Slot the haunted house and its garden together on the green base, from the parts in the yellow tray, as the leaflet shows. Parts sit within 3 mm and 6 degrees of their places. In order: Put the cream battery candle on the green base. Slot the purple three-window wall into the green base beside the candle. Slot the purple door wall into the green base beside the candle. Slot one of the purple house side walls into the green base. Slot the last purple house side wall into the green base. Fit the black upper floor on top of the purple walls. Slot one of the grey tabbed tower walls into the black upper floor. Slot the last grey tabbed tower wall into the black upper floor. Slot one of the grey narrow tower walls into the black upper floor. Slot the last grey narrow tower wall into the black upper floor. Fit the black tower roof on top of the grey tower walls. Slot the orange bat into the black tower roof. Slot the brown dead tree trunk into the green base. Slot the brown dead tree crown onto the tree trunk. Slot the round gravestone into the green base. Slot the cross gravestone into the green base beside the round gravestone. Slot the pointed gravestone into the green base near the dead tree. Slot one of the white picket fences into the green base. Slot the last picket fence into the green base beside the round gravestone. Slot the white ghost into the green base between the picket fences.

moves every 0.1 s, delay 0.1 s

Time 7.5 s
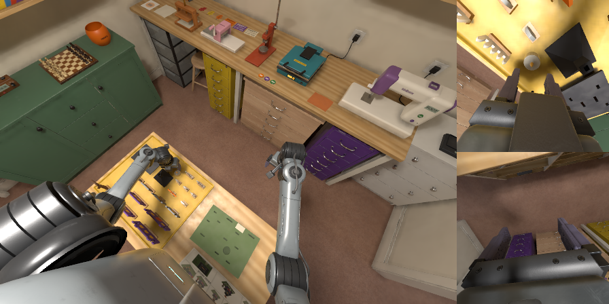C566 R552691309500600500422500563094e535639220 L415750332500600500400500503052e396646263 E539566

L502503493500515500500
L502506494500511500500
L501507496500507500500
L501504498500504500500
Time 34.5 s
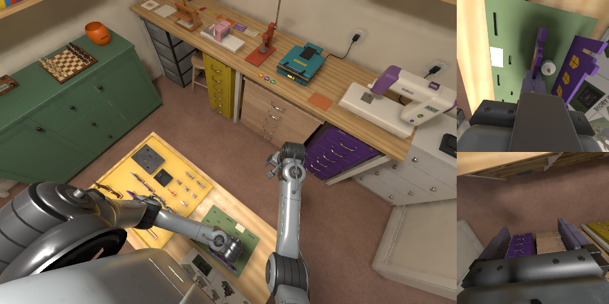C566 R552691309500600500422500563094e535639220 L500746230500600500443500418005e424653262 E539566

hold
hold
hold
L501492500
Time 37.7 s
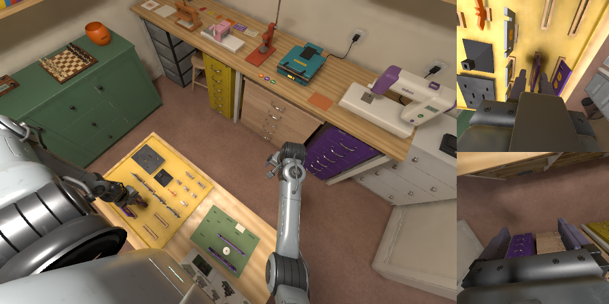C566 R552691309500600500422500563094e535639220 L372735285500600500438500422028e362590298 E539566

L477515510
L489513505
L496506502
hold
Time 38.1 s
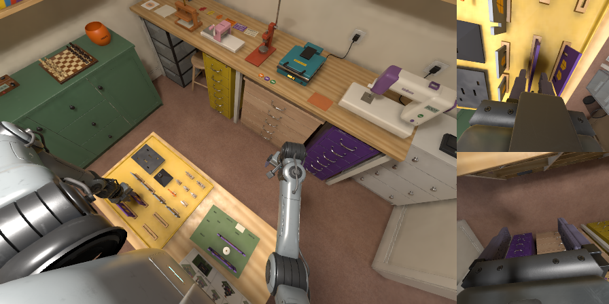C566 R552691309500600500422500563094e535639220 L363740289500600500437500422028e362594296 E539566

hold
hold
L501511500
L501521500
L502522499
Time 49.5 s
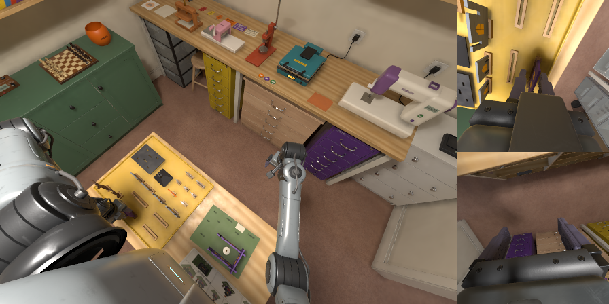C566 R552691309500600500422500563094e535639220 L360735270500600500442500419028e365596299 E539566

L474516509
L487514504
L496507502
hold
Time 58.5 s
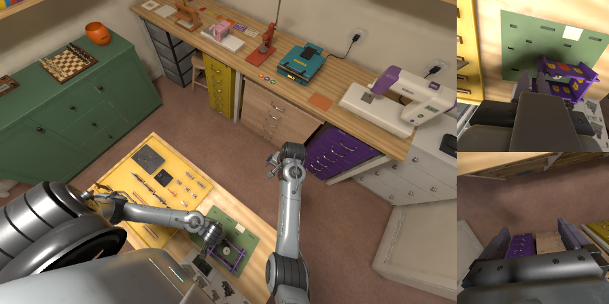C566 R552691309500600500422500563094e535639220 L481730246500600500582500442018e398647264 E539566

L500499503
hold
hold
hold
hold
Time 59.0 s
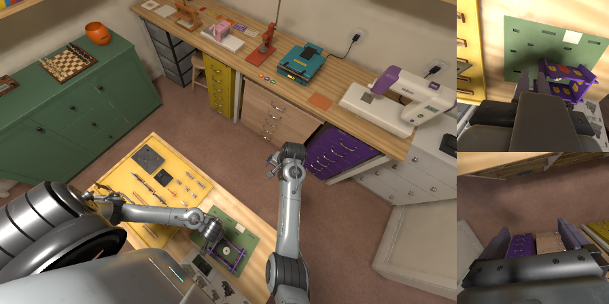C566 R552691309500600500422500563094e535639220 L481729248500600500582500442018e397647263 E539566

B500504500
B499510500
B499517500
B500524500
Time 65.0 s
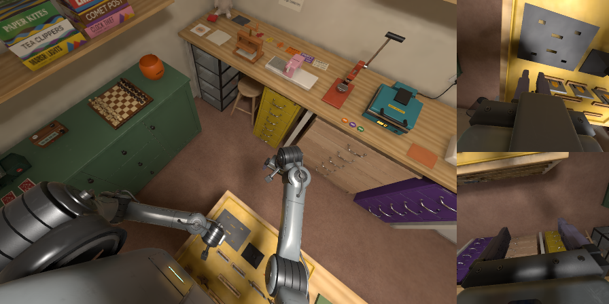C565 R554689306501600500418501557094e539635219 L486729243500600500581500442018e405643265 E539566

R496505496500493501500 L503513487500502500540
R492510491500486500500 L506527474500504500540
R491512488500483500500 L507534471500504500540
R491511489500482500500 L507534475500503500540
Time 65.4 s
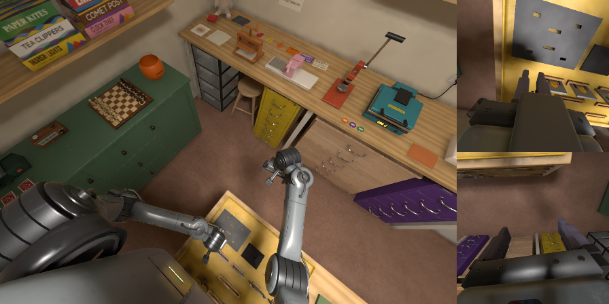C565 R552691304500600500410500545094e538636217 L488736236500600500579500439022e413645266 E539566

R491511491500481500500 L504529483500502499540
R492511491500482500500 L502521491499501499540
R493510491500482500500 L500511497499500500536
R493510491500482500500 L500504499
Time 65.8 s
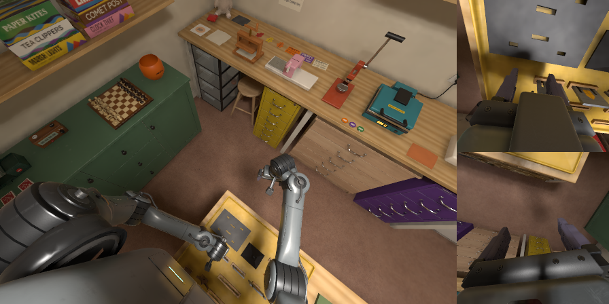C565 R548696300500600500402500521094e538638215 L489747230500600500578500437058e419647264 E539566

R492510492500482500500
R492509492500482500500
R493508492500482500500
R494509492499482500500
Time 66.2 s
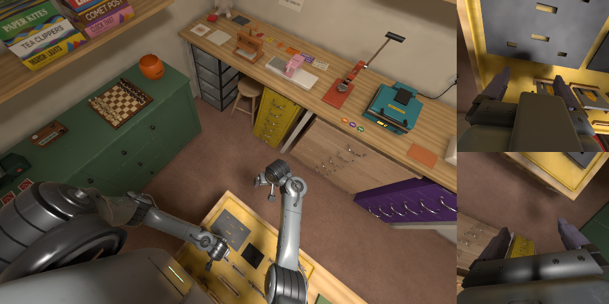C565 R545700296500600501401500490094e539639211 L489748229500600500578500437093e420647264 E539566

R494509492499482500500
R493508493500482501500
R493509492500482501500
R494509492500482500500
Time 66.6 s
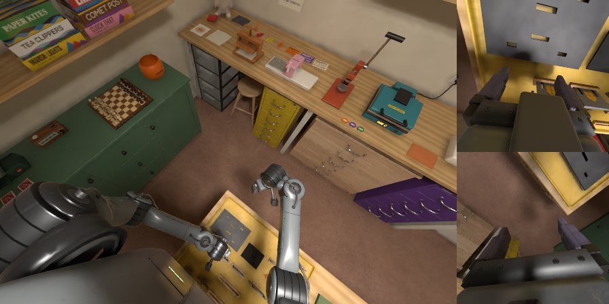C565 R542704293500600500406500466094e540640210 L489748229500600500578500437093e420647264 E539566

R494508493500482500500
R493508493500482500500
R494508493500482500500
R494508493500482500500
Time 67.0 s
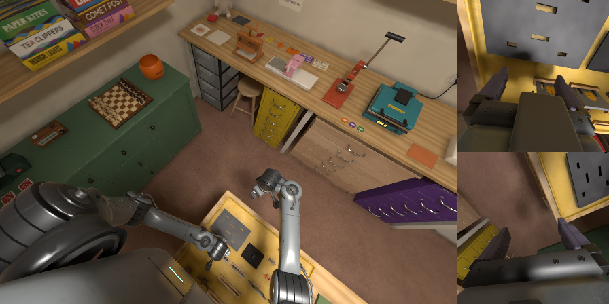C565 R539707290500600500419500441094e542640209 L489748229500600500578500437093e420647264 E539566

R494508493500482500500
R494508493500482500500
R494508493500482500500
R494508493500482501500
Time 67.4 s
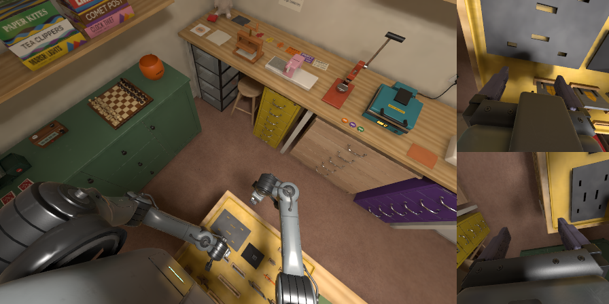C565 R536711287500600500439500421094e545640208 L489748229500600500578500437093e420647264 E539566

R494508492499482501500
R494508492500482500500
R493508493500482500500
R494509493500482500500
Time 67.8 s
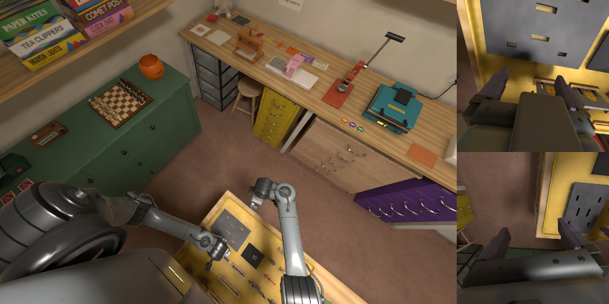C565 R533715283500600500466500406094e550640207 L489748229500600500578500437093e420647264 E539566

R494508494500482500500
R494509492500482500500
R493509492500482500500
R493509492500482500500
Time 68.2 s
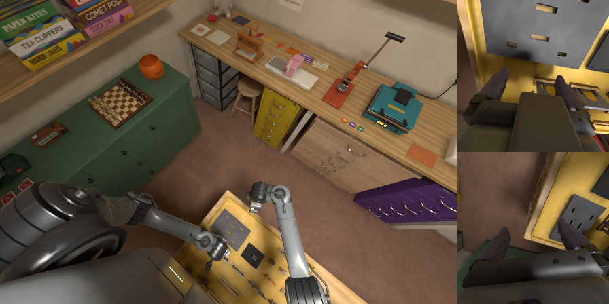C565 R531719280500600500494500400094e553639206 L489748229500600500578500437093e420647264 E539566

R493510493500482500500
R493510492500482500500
R493510492500482501500
R493511492500482501500
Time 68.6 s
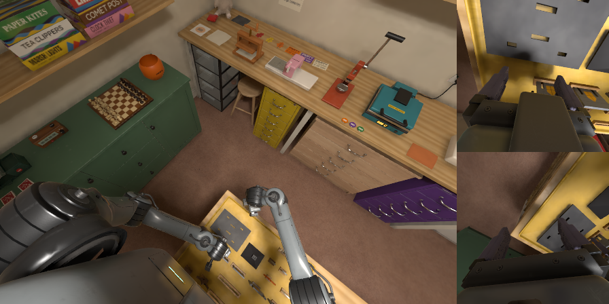C565 R528723277501600500518500402094e555638206 L489748229500600500578500437093e420647264 E539566

R493512491500482500500
R492512491500482500500
R492513491500482500500
R492515491500482500500
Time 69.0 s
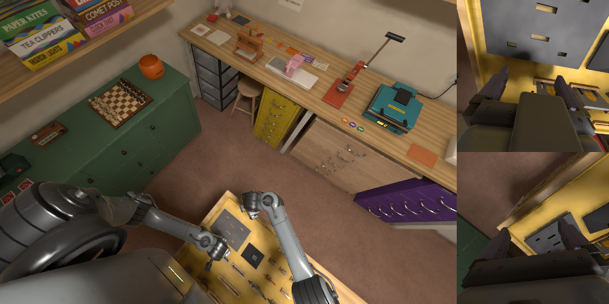C565 R525728273500600500545500411094e557637206 L489748229500600500578500437093e420647264 E539566

R491517489500482500500
R490519489500482500500
R491524489500483500500
R491528489500485500500
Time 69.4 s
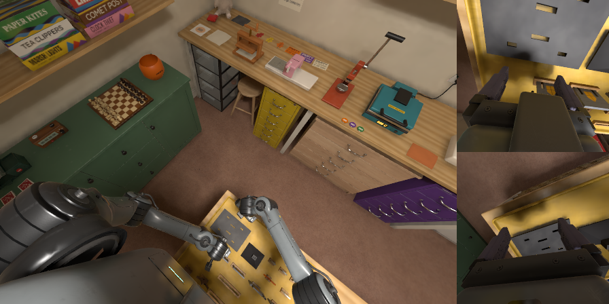C565 R520737268500600500570500429094e557637208 L489748229500600500578500437093e420647264 E539566

R492527491500491500500
R495523494
R498513498501499501500
R500504500
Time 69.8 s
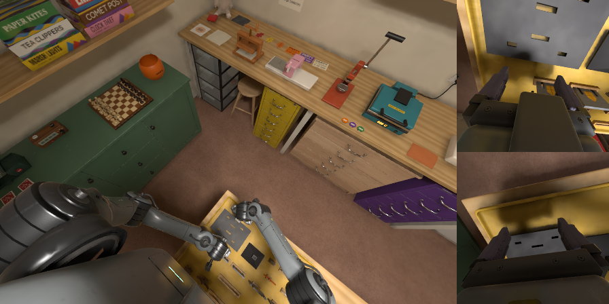C565 R517747264501600500578499437094e553637209 L489748229500600500578500437093e420647264 E539566

R501500500500500500500
hold
R500501500 L500501500
R499507499 L501507501
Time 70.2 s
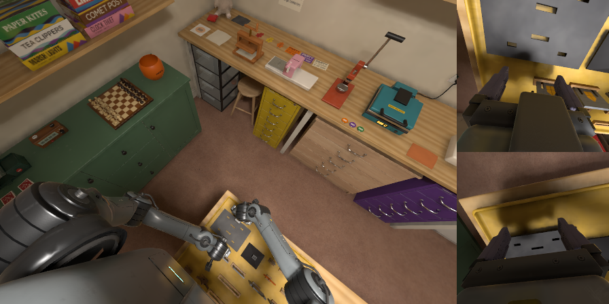C565 R517748264500600500578500438094e553637209 L489748229500600500578500437093e420647264 E539566

R497515498 L502514502
R496517497 L502517503
R497514497 L502515503
R497508496 L504509504
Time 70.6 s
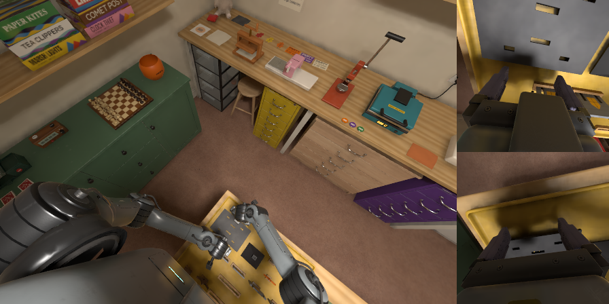C565 R516754263500600500578500437094e548638211 L490754230500600500578500437093e423648262 E539566

R496503495 L504503504e506500503
R497501496 L503500504
R497499497 L503498504
R497491496 L503491504
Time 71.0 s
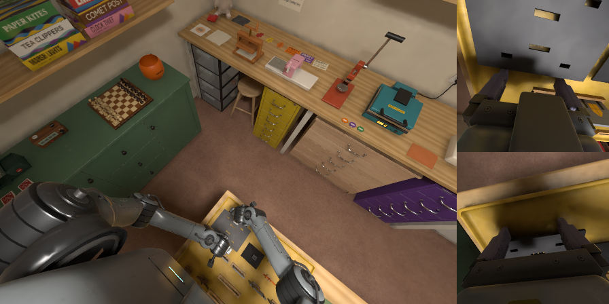C565 R516756262500600500578500437094e548638210 L491756231500600499578500437094e425648263 E539566

R497481496 L503481504
R497472497 L503470504
R496465497 L503463504
R497460497499500501500 L503459504501500499500
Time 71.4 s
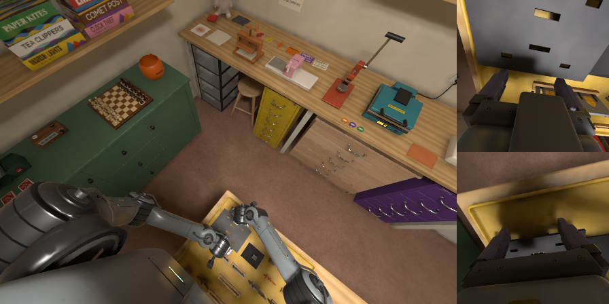C565 R516748262501600501578500437094e553638207 L491748231499600499578500437094e421647264 E539566

R498458496499501501500 L503458504
R498461496499503501500 L502460506501503499500
R499467494499506501500 L500465507500506499500
R500480493499507501500 L500478507500507499500
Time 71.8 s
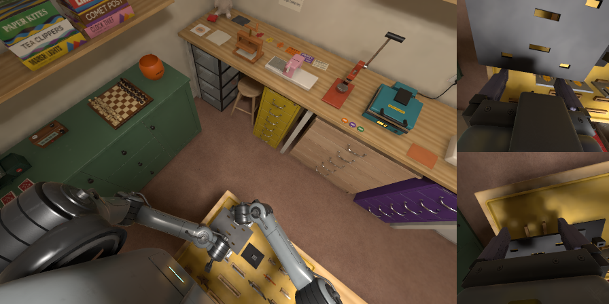C565 R516729262501600501575500434094e560638202 L490729232499600500575500434094e411645263 E539566

R500493493499506501500 L500492506501506499500
R499500495499504501500 L502498505501504499500
hold
R497500497
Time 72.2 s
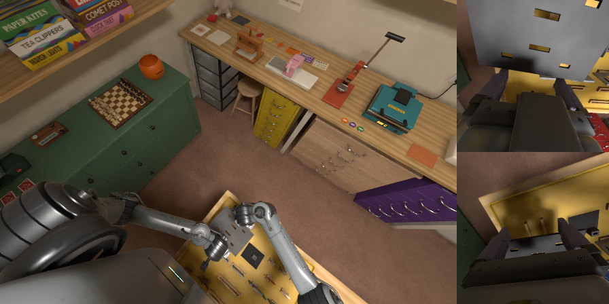C565 R517725261501600501570500429094e561638200 L489726233499600499570500428094e409644263 E539566

hold
hold
B500497500
B499492500
B498486500
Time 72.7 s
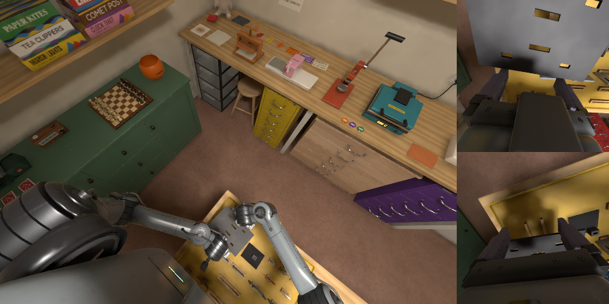C565 R517725261501600501570500429094e561638200 L489726233499600500570500428094e409644263 E539566

B497479500
B497473500
B497468500
L504499503 B496463500
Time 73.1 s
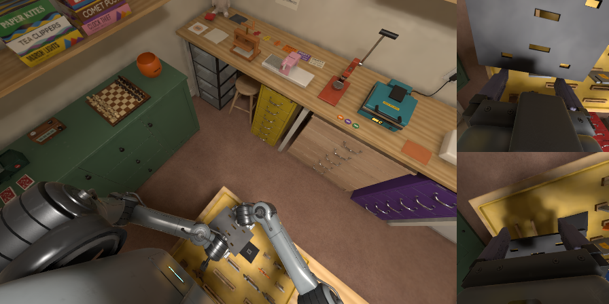C566 R519726259501600500570500428094e561640200 L491727231499600499570500428094e410646264 E539566

B495458500
B494453500
B494448501
B494445501
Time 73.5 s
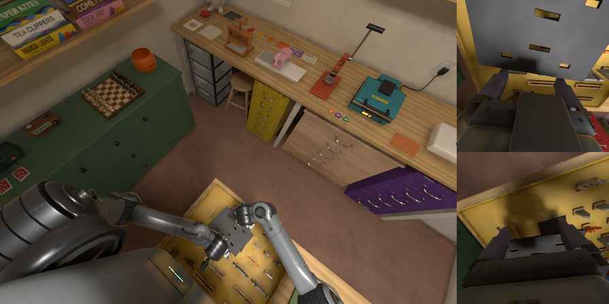C566 R521728257501600500570500429094e564642197 L493729229499600499570500429094e413648259 E539566

B493441500
B492437500
B492434500
B492433500
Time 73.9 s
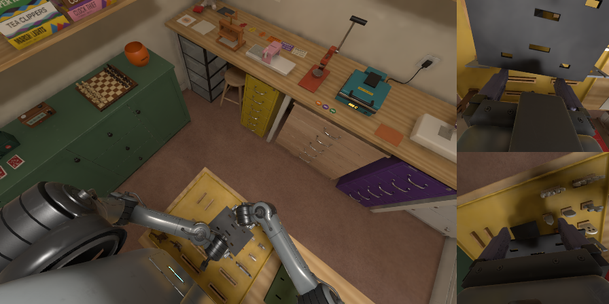C566 R518728258501600500570499428094e559641200 L490728230499600499570500428094e407647263 E539566

B492431500
B492429501
B492429501
B492428500
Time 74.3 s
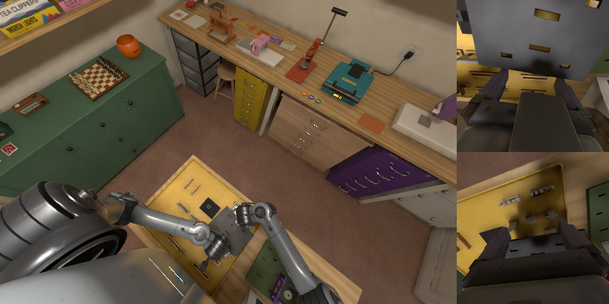C566 R522732259501600500570499429094e565645199 L494733231500600499570500429094e414652261 E539566

B491428500
B491430500
B492431500
B493433500
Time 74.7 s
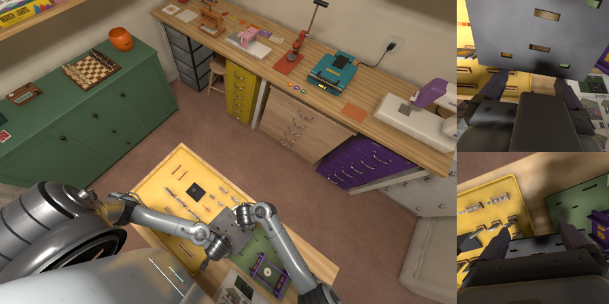C566 R523731261501600500570499429094e564644203 L495731233499600499570500428094e412650266 E539566

B493435501
B492437501
B493441500
B494445500
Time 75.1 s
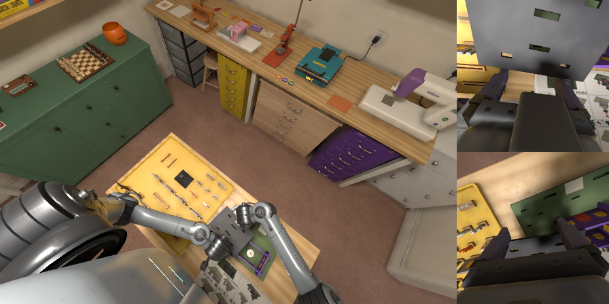C566 R516729252501600500569499428094e559643192 L488730225499600499569500428094e408649256 E539566

B494449500
B494453500
B495458500
B496463500
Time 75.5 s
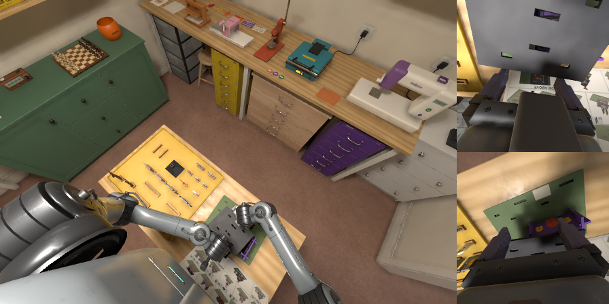C566 R522730256501600500569499428094e565643195 L493730228499600499569500428094e414649260 E539566

B496469500
B497474500
B498480500
B498486500
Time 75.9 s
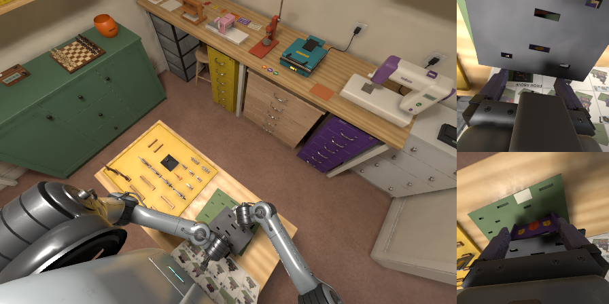C566 R518728259501600500570499428094e561641198 L489728231499600499569500428094e410647262 E539566

B499492500
hold
hold
hold
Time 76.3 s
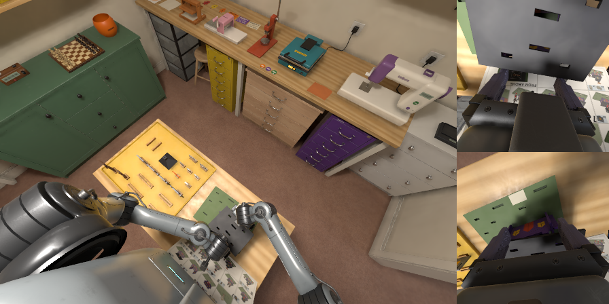C565 R518727262501600501570500428094e561640202 L489727235499600499570500428094e410646265 E539566

hold
hold
hold
R494500499499497501500 L503499503501497499500
R491500500499495501500 L503499502501495499500
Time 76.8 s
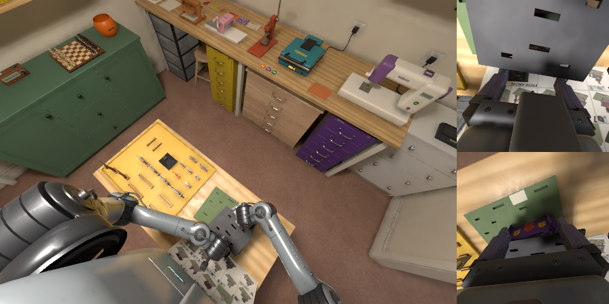C565 R518727262501600501570500428094e561640202 L489727234499600499570500428094e410646265 E539566

R488500502499493501500 L503499502501493499500
R487502503499491501500 L503500501500491499500
R486506503499490501500 L503504501500490500500
R488511502499492501500 L503509502501492500500
